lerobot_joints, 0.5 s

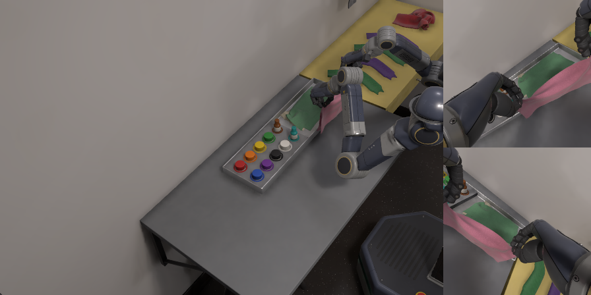R joints 29 41 -49 108 22 -96 30, 508 -123 964, 0 7 -100, 100 8 0, 0, tips 15 44 123, 23 54 125, 5 54 124, -10 43 56, -22 42 51. L joints 18 43 -49 105 16 -99 39, 507 70 964, -1 -7 -100, -100 4 1, 0, tips 16 -44 121, 23 -55 124, 6 -54 123, -10 -43 56, -22 -42 51. Torso joints 581. Base. Camera -180 1290 2207, 50 -48 -72, -76 -64 -11
{"right_j1.pos": 29.3, "right_j2.pos": 41.0, "right_j3.pos": -49.3, "right_j4.pos": 108.1, "right_j5.pos": 22.2, "right_j6.pos": -96.2, "right_j7.pos": 29.7, "right_grip.pos": 0, "right_thumb_x.pos": 15.1, "right_thumb_y.pos": 43.9, "right_thumb_z.pos": 122.7, "right_index_x.pos": 23.4, "right_index_y.pos": 53.9, "right_index_z.pos": 125.4, "right_middle_x.pos": 5.4, "right_middle_y.pos": 54.0, "right_middle_z.pos": 123.6, "right_ring_x.pos": -9.9, "right_ring_y.pos": 43.0, "right_ring_z.pos": 55.7, "right_little_x.pos": -22.2, "right_little_y.pos": 41.8, "right_little_z.pos": 50.7, "left_j1.pos": 18.4, "left_j2.pos": 42.6, "left_j3.pos": -49.1, "left_j4.pos": 105.4, "left_j5.pos": 16.4, "left_j6.pos": -98.8, "left_j7.pos": 39.3, "left_grip.pos": 0, "left_thumb_x.pos": 15.9, "left_thumb_y.pos": -43.7, "left_thumb_z.pos": 121.5, "left_index_x.pos": 23.4, "left_index_y.pos": -54.7, "left_index_z.pos": 124.3, "left_middle_x.pos": 6.3, "left_middle_y.pos": -54.0, "left_middle_z.pos": 123.1, "left_ring_x.pos": -10.0, "left_ring_y.pos": -42.7, "left_ring_z.pos": 55.6, "left_little_x.pos": -21.7, "left_little_y.pos": -41.8, "left_little_z.pos": 50.6, "t1.pos": 581.4, "forward.pos": 0.0, "left.pos": 0.0, "turn_left.pos": 0.0}

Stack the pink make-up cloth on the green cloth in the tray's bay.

{"right_j1.pos": 28.6, "right_j2.pos": 40.2, "right_j3.pos": -49.7, "right_j4.pos": 103.9, "right_j5.pos": 20.9, "right_j6.pos": -92.9, "right_j7.pos": 29.5, "right_grip.pos": 0, "right_thumb_x.pos": 17.5, "right_thumb_y.pos": 58.5, "right_thumb_z.pos": 116.6, "right_index_x.pos": 21.7, "right_index_y.pos": 44.2, "right_index_z.pos": 121.4, "right_middle_x.pos": 5.9, "right_middle_y.pos": 48.6, "right_middle_z.pos": 121.3, "right_ring_x.pos": -10.0, "right_ring_y.pos": 43.2, "right_ring_z.pos": 55.6, "right_little_x.pos": -21.6, "right_little_y.pos": 41.9, "right_little_z.pos": 51.4, "left_j1.pos": 18.5, "left_j2.pos": 42.2, "left_j3.pos": -49.0, "left_j4.pos": 100.5, "left_j5.pos": 17.2, "left_j6.pos": -93.9, "left_j7.pos": 37.0, "left_grip.pos": 0, "left_thumb_x.pos": 17.4, "left_thumb_y.pos": -55.1, "left_thumb_z.pos": 116.6, "left_index_x.pos": 21.9, "left_index_y.pos": -47.7, "left_index_z.pos": 121.6, "left_middle_x.pos": 5.9, "left_middle_y.pos": -49.6, "left_middle_z.pos": 121.0, "left_ring_x.pos": -10.2, "left_ring_y.pos": -42.9, "left_ring_z.pos": 55.3, "left_little_x.pos": -21.3, "left_little_y.pos": -41.8, "left_little_z.pos": 50.6, "t1.pos": 581.5, "forward.pos": 0.0, "left.pos": 0.1, "turn_left.pos": 0.0}
